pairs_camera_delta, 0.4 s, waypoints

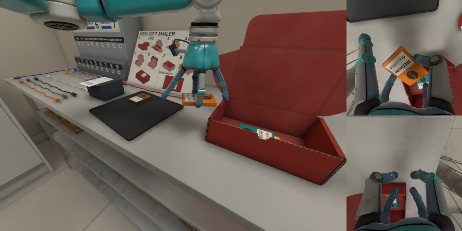R 376 40 148, 0 85 52, -97 13 -20, 40, tips 0 -26 123, 26 0 123, 0 27 123, -26 0 123. L 61 -47 352, -1 85 53, 2 -53 85, 52, tips 0 34 123, 85 0 118, 0 -32 122, -76 0 122. Base. Head 31 32. Camera 1054, 0 -85 -52

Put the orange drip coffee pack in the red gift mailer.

R: position x=+0 y=+0 z=+0 grip=+1 index index_x=+0 index_y=+0 index_z=+0 middle middle_x=+0 middle_y=+0 middle_z=+0 ring ring_x=+0 ring_y=+0 ring_z=+0 | L: position x=+147 y=+31 z=-36 rotation rx=-0.3 ry=+24.2 rz=+14.9 grip=-14 thumb thumb_x=+0 thumb_y=-14 thumb_z=-4 index index_x=+1 index_y=+0 index_z=+0 middle middle_x=+0 middle_y=+19 middle_z=-6 ring ring_x=+0 ring_y=+0 ring_z=+0 | base forward=+0 left=+0 turn_left=+0.0 | head pan=-0.1 tilt=+0.0
